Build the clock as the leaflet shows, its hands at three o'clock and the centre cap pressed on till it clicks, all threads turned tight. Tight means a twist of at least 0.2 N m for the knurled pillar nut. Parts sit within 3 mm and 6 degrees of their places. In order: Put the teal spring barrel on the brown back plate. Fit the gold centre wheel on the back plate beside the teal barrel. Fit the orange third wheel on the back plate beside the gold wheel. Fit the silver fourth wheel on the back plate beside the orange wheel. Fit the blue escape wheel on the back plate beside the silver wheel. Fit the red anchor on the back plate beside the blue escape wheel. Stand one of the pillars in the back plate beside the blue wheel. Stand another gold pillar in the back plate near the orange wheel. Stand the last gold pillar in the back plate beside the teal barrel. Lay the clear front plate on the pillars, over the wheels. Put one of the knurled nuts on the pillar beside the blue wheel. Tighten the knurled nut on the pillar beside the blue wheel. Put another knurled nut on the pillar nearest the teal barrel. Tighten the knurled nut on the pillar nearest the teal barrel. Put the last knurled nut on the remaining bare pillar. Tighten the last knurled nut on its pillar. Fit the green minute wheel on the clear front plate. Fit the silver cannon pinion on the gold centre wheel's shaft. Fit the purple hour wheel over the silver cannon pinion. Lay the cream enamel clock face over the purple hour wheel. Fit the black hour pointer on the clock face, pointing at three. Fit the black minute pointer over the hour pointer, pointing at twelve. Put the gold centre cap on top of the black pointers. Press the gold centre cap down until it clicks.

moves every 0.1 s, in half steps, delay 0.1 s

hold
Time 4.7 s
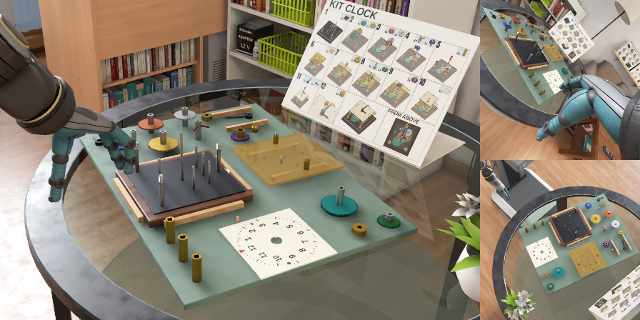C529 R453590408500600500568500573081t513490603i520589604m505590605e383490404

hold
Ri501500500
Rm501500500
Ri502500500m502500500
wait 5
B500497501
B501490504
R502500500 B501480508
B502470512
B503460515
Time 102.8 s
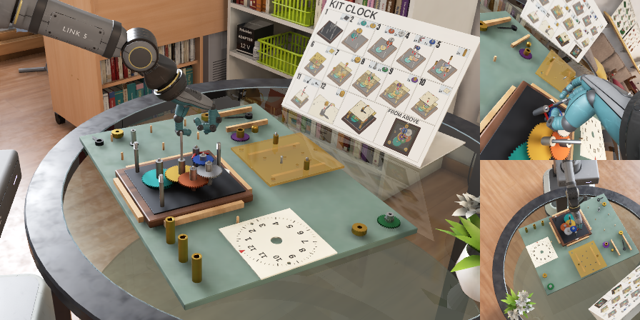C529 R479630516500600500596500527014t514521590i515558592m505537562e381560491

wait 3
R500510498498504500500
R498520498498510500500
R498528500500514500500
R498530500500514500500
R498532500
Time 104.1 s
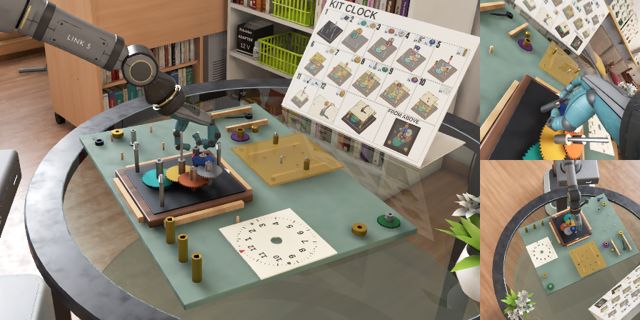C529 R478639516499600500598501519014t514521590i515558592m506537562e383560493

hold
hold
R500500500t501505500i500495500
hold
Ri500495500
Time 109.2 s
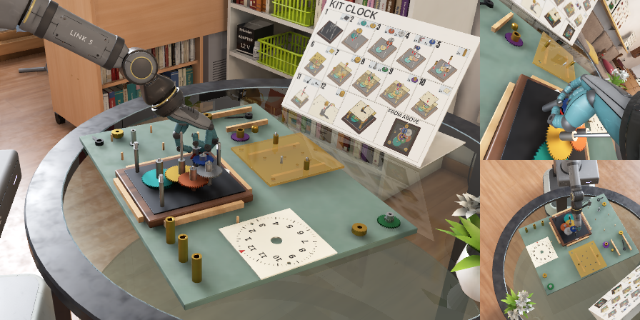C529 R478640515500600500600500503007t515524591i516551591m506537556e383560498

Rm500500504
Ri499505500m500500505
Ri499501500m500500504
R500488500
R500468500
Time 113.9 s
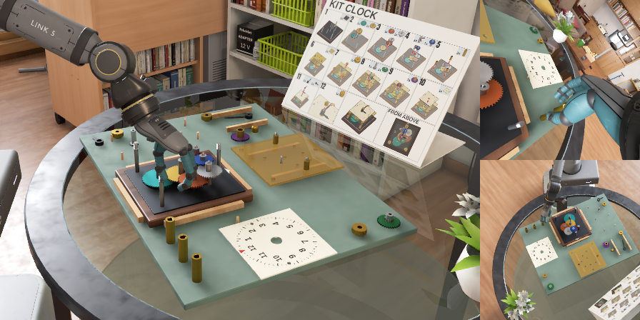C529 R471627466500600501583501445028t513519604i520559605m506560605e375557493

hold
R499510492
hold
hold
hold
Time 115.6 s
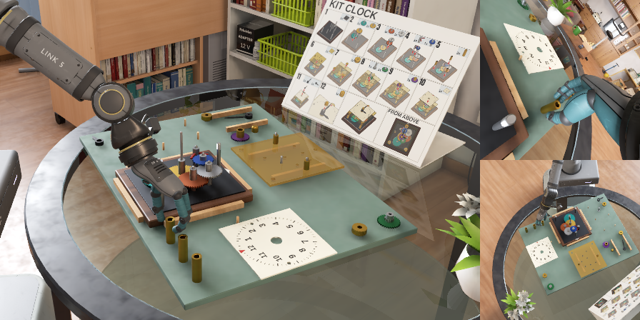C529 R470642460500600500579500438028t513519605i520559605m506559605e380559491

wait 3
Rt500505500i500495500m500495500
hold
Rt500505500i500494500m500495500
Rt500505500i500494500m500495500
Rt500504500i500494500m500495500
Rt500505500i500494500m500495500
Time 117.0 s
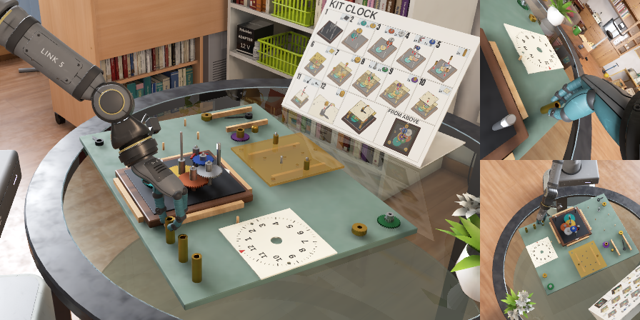C529 R470642460500600500579500438010t513526605i520548606m506548606e380559491

hold
R502496500m500496498
R502488500i499494498
R500480500
R500470498
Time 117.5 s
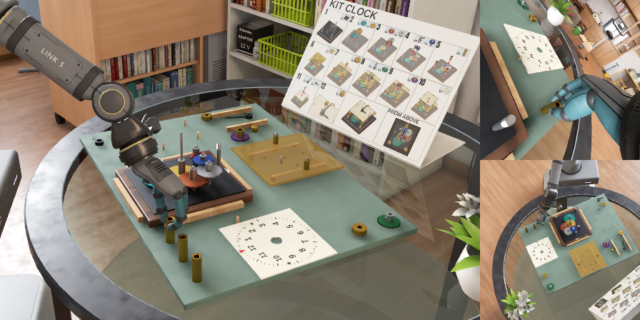C529 R471641460500600500579500438008t513528604i521548606m505549605e380559491

R500460498
R500450500t501510497
R504446513500502500500
R514444534500506498500
R525448567500512500500i498494498
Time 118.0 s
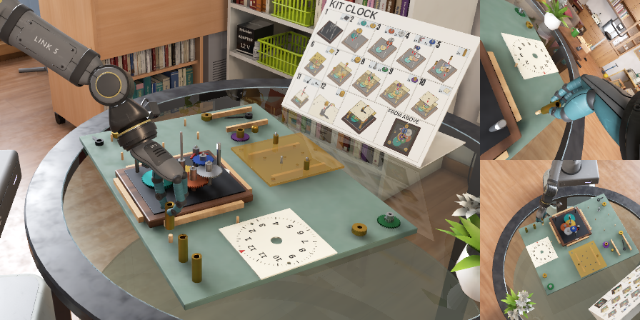C529 R471632461500600500578500438008t512528604i521548606m505549605e377558492

R536454595500518500500
R544462616500522500500m500495498
R547466626500524500500t502511497i498493498
R548468628500526500500
R548468628500526500500
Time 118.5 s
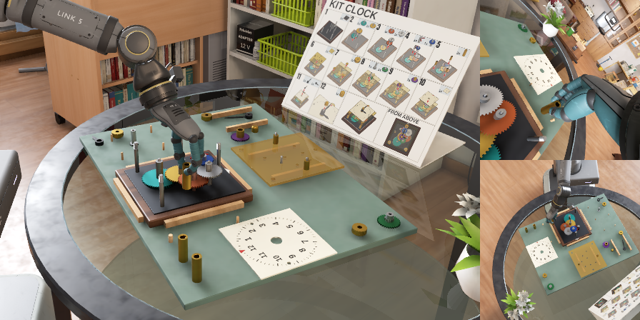C529 R478624480500600500570500429008t512528604i520548606m505549605e381559497

R546468628500524500500
R545470626500524500500
R539482611500520500500
R530498584500516500500
R519508552
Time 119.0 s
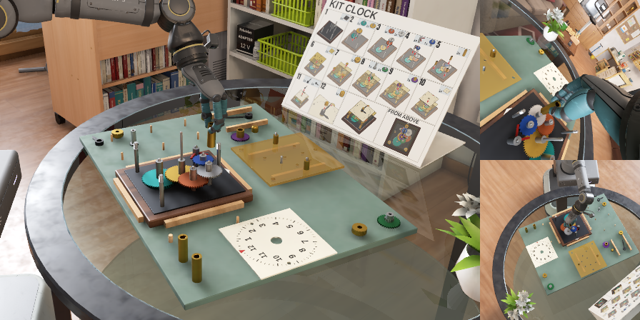C529 R487618506500600500556500417008t513528604i520548606m505549605e394567507

hold
R503504508
hold
hold
hold
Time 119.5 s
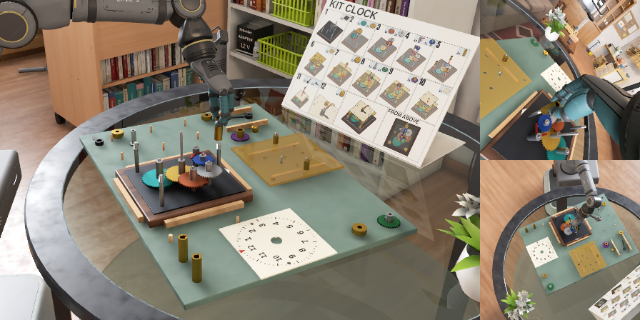C529 R489619513500600500553500415008t513528604i520548606m505549605e398572510

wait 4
R502508498
R502516498
R502526498
R500530498
R500538498e503502493
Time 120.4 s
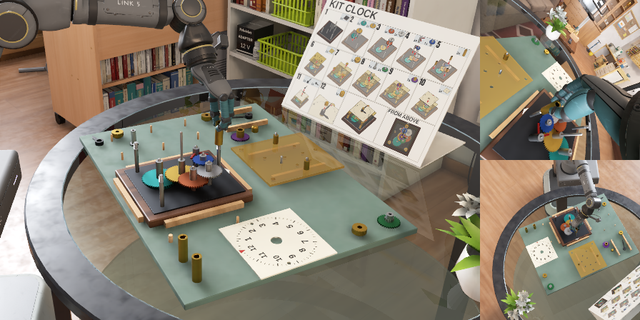C529 R489622513500600500553500415008t513528604i520548606m505549605e398572510

R498546498e505502493
R498556498
R498562500
R500556500
R500544500
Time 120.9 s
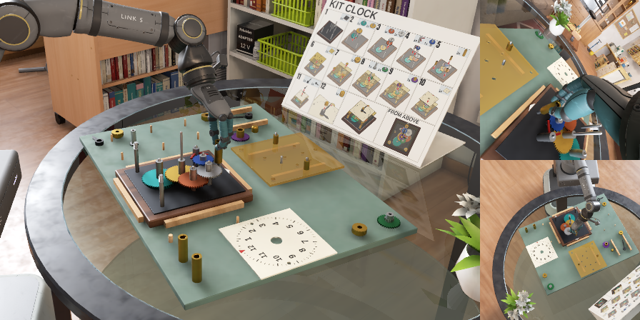C529 R489634513500600500553500415008t513528604i520548606m505549605e399573509

R500526500
hold
hold
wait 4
Rt500506498i499496498m500498499
Rt500499500i500499500m500499500
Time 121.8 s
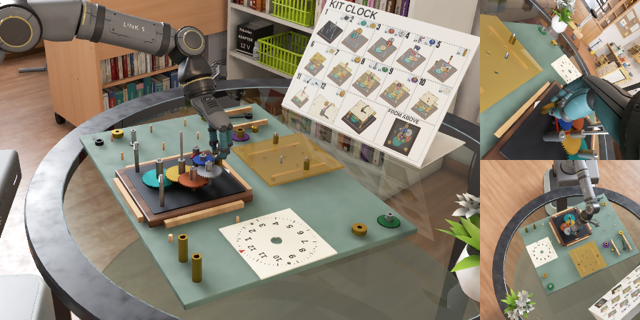C529 R489637513500600500553500415008t513528604i520548606m505549605e400573510

Ri500501500m500501500
Rt500499500i500502500m500502500
Rt500498500i500503500m500503500
Rt500497500i500503500m500503500
Rt500492500i499510500m500509500
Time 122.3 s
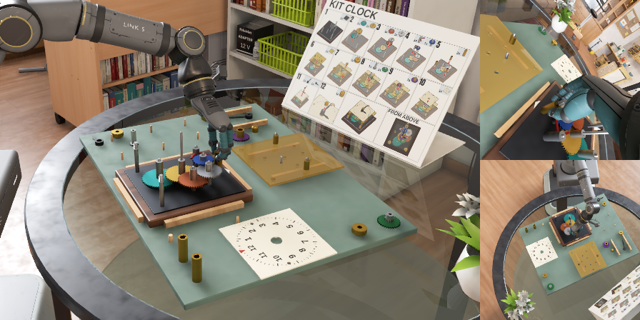C529 R489637513500600500553500415013t512525605i520551606m505551605e400573510

Rt500494500i500509499
hold
hold
Ri500501500
hold
R500486498i500499500
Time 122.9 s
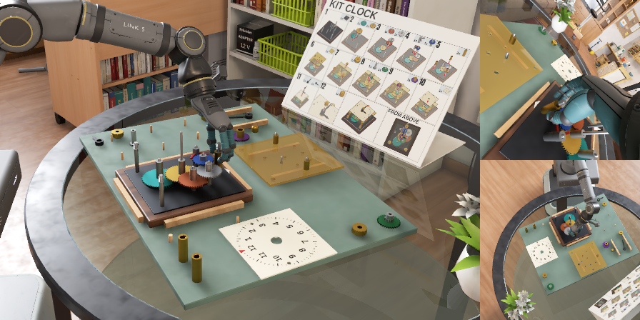C529 R489637513500600500553500415028t512519605i520560605m505560605e400573510

R500464498
R498442490500502500500
R496432476500504500500
R491442447500510500500
R483466410500514500500
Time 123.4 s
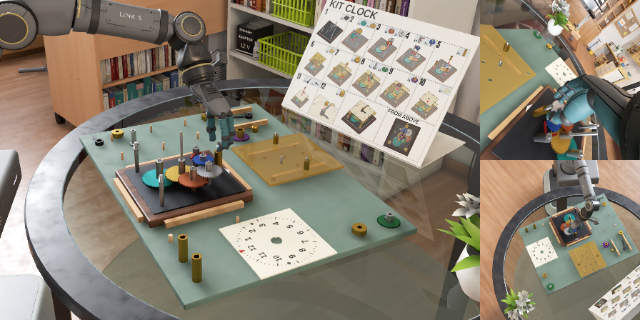C529 R489628511500600500552500415028t512519605i520559605m505560605e399572509

R476490380500520500500
R473504365500522500500
R473510363500522500500
R473512361500522500500
R473512361500522500500
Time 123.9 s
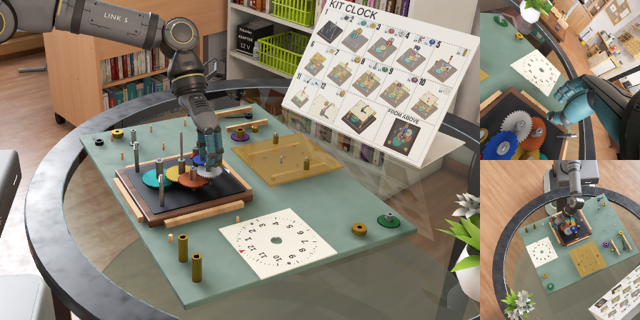C529 R484627483500600500538500408028t512519605i520559605m505560605e394567501

R473510361500522500500
R473510363500522500500
R474510367500520500500e501506457
R477514384500518500500e504508461
R484520415500514500500
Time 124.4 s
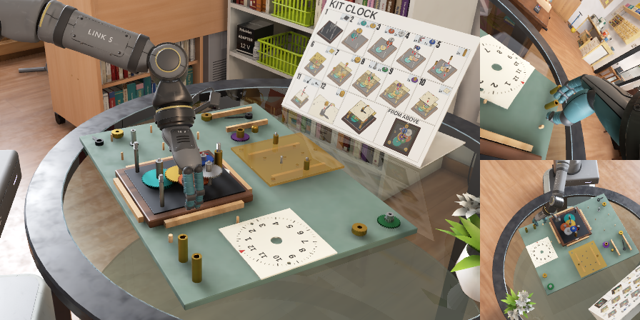C529 R478629455500600500524500403028t512519605i520559605m505560605e393567492

R491522449
R496516476
hold
hold
hold
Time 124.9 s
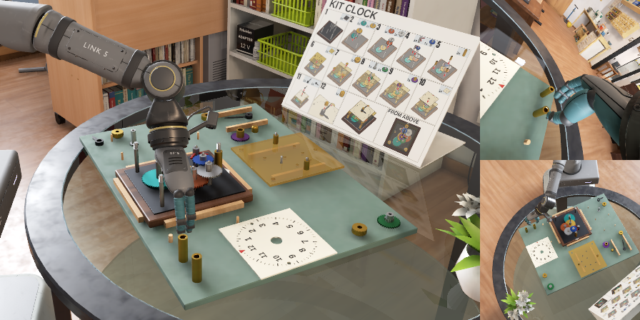C529 R477632448500600500520500402028t512519605i520559605m505560605e394568490

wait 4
R498514500
R498530500498500500500
R498540500
R498540500
R500536500
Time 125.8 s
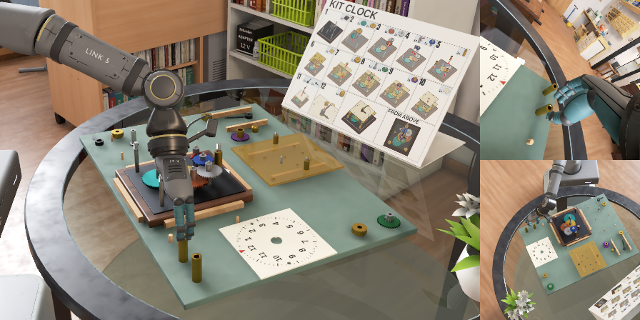C529 R477637448500600500520499402028t512519605i520559605m505560605e395569490

R500530500
R500520500
hold
hold
hold
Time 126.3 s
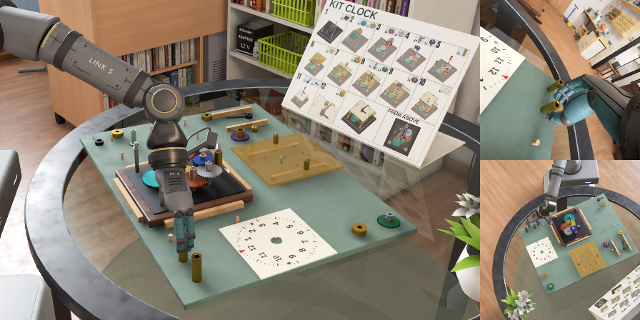C529 R477642448500600499520499402028t512519605i520559605m505560605e396570491

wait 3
Rt500506500i500495500m500495500
hold
Rm500495500
Rt500505500i500495500m500495500
Rt500505500i500495500m500495500
Rt500505500i500495500m500495500
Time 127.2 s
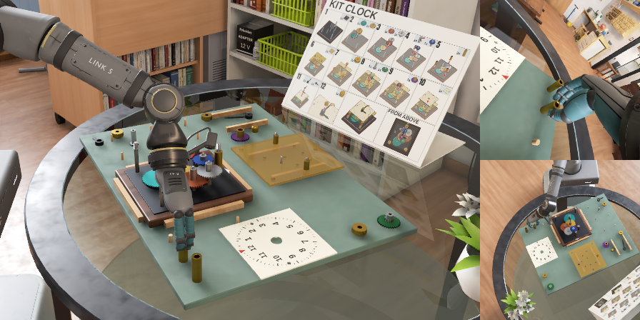C529 R477642448500600499520499402017t512525605i520554605m505554605e396570491

Rt500505500i500495500m500494500
Rt500500499i500499500m500494500
Rt501505498i500498499m500498499
Rt501510497i499497499m500498498
Ri499497499
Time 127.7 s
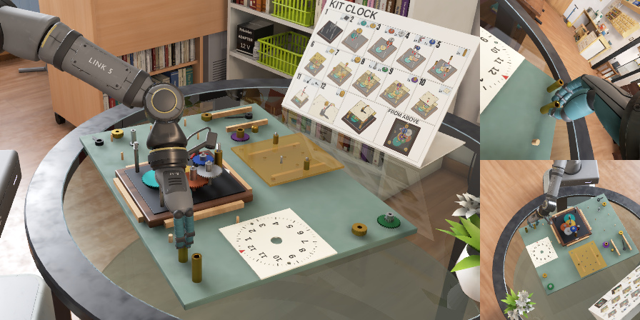C529 R477642448500600499520499402010t512527605i520550606m506548606e396570491

Ri499496499
R500496500m499496498
R500490500
R500480500i499495498
R500470500
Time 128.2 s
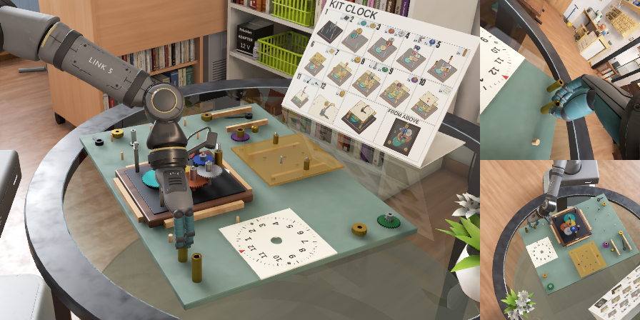C529 R477641448500600499520499402008t513529604i520551606m505549605e396570491

R500460500
R500450500t501509497
R497444509
R492442524
R484444549i499494498
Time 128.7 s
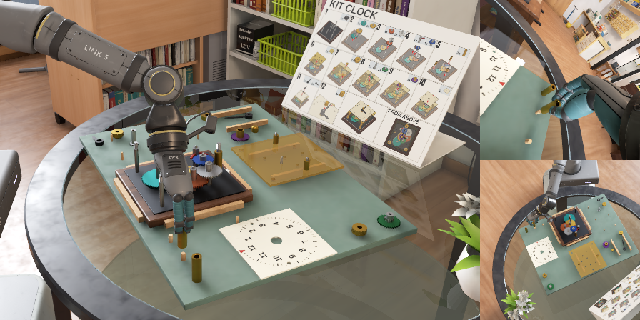C529 R476632449500600499520499402008t513529604i520551605m505549605e393567491

R474448573
R466450591
R462450600500500502500t501510497m500496498
R461456604
R462462602
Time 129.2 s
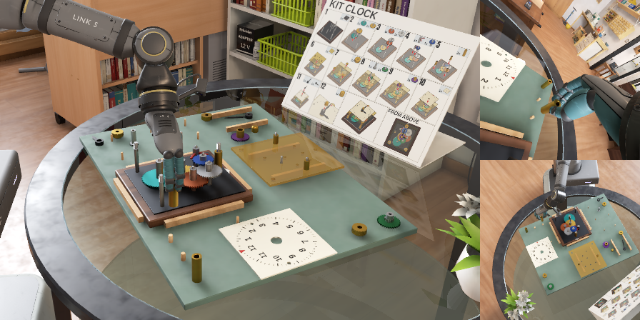C529 R471622463501600499520499402008t512529604i520550605m505549605e386562496

R468476586i499493498
R476494563
R486506537
R495510517
R499504506
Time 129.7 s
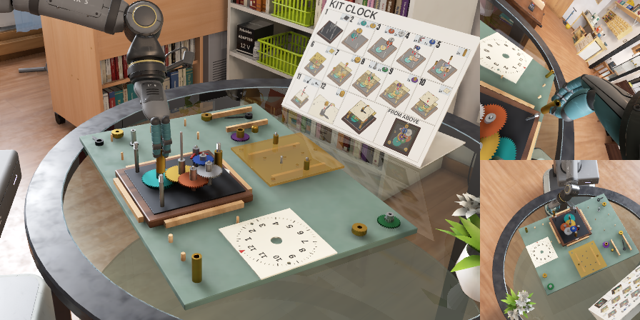C529 R465618480500600499520499402007t512529604i521550605m505549605e379558501

hold
hold
hold
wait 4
R502508500
R502516502
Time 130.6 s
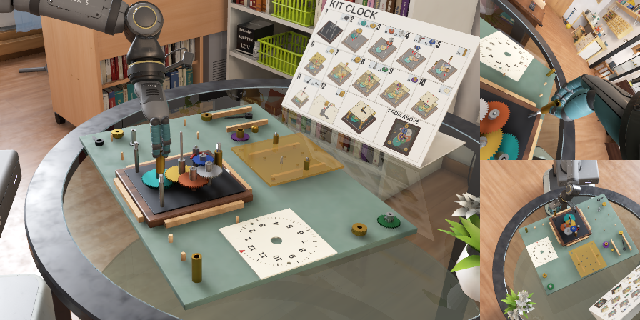C529 R465619480500600499520499402007t512529604i521550605m505549605e380558501

R502522502
R500524500
R498528500
R498532500
R498540500
